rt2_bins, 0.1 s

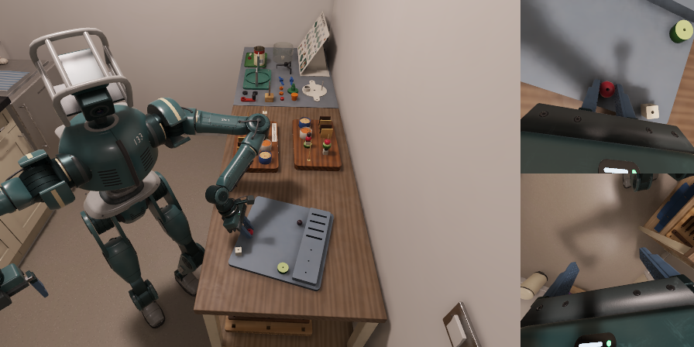R 333 -417 233, 0 0 -100, 0 100 0, 110. L 446 233 30, 40 30 -86, 59 -81 -1, 27. Base. Camera 976 -233 1011, -51 50 -70, 70 72 0

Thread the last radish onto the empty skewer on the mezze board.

0 128 128 128 128 128 128 0 126 133 137 128 128 128 198 128 128 128
